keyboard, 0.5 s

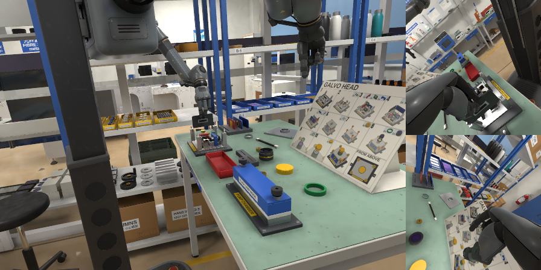R 321 56 808, -1 100 -1, 59 1 81, 23, tips 17 19 124, 26 73 125, 6 44 75, -13 40 67. L -23 236 1177, 1 100 -5, -19 5 98, 0, tips 17 -40 123, 24 -55 124, 6 -54 124, -14 -43 57. Base. Camera 377, -2 28 96, 100 8 0

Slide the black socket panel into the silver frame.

R> x1 L> r3
